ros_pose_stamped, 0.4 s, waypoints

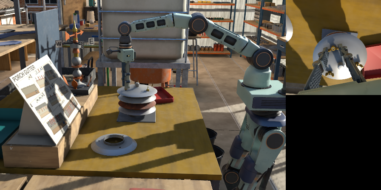R 700 18 1070, 0 0 -100, 37 -93 0, 33. Base. Camera 556 1664 1548, 3 -95 -31, -100 -4 1
pose: {position: {x: 0.7000, y: 0.0181, z: 1.0695}, orientation: {x: -0.982, y: -0.191, z: 0.002, w: 0.001}}
gripper: {position: 0.0327}
base: {forward: 0.0000, left: 0.0000, turn_left: 0.000}

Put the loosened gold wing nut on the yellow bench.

pose: {position: {x: 0.6996, y: 0.0180, z: 1.0838}, orientation: {x: -0.981, y: -0.192, z: 0.002, w: 0.001}}
gripper: {position: 0.0215}
